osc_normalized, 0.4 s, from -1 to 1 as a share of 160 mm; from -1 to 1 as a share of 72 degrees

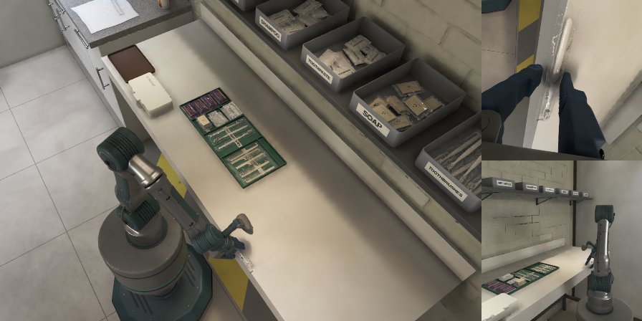R 278 -322 10, 51 0 -86, 86 0 51, 34. Base. Camera -61 -843 1422, 32 49 -81, 84 -55 0

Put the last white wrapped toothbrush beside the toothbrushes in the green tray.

[0.000, 0.006, 0.000, -0.001, -0.002, 0.000, 0.53, 0.000, 0.000, 0.000]
